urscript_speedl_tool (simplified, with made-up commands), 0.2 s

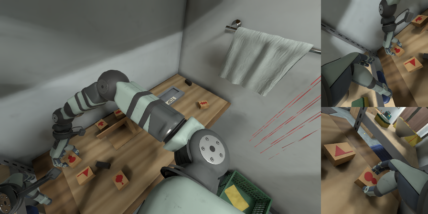R -394 568 192, 17 98 -10, -53 0 -84, 40, tips 13 12 104, 20 64 105, 5 64 105, -9 34 55. L -336 410 56, 1 100 0, 86 -1 -52, 81, tips 13 10 103, 18 -89 104, 3 -89 105, -11 -90 102. Base. Head -59 49. Camera 1467, 0 75 66, 100 0 0

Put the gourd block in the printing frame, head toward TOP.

right: speedl(in_tool([0.001, 0.001, -0.003, 0.00, 0.00, 0.00]), a=5)
right: rq_move(180)
right: set_thumb([0.006, 0.041, -0.014])
right: set_index([-0.002, -0.025, -0.007])
right: set_middle([-0.004, -0.027, -0.007])
right: set_ring([0.000, 0.000, -0.007])
left: speedl(in_tool([0.000, 0.000, 0.000, 0.00, 0.00, 0.00]), a=5)
left: rq_move(0)
left: set_thumb([0.000, 0.000, 0.000])
left: set_index([0.000, 0.000, 0.000])
left: set_middle([0.000, 0.000, 0.000])
left: set_ring([0.000, 0.000, 0.000])
set_base([0.000, 0.000, 0.00])
set_head([0.00, 0.00])
